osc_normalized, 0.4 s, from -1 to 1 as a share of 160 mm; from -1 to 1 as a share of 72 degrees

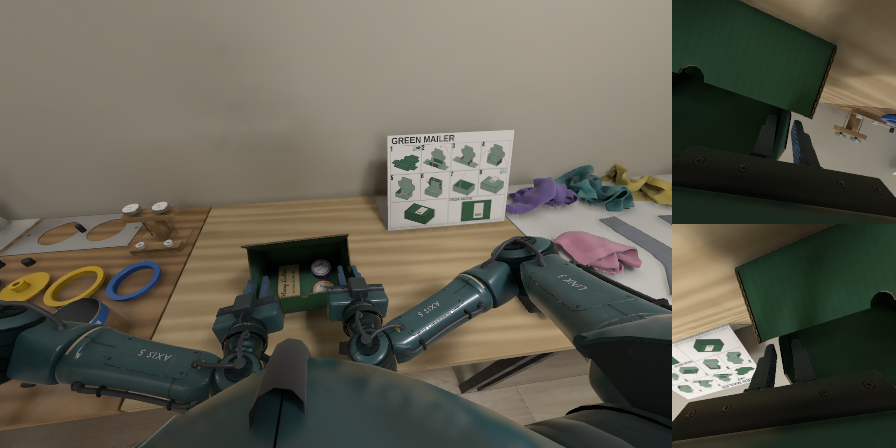R 406 -93 99, 95 -3 -31, 6 99 9, 22. L 407 106 101, 95 0 -31, -4 99 -11, 22. Base. Head -10 43. Camera 111 -15 535, 72 -13 -68, -18 -98 0

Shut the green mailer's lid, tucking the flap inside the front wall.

[-0.107, -0.157, 0.013, -0.088, 0.087, 0.243, 0.60, -0.099, 0.167, 0.010, 0.096, 0.087, -0.250, 0.60, 0.000, 0.000, 0.000, 0.000, 0.000]
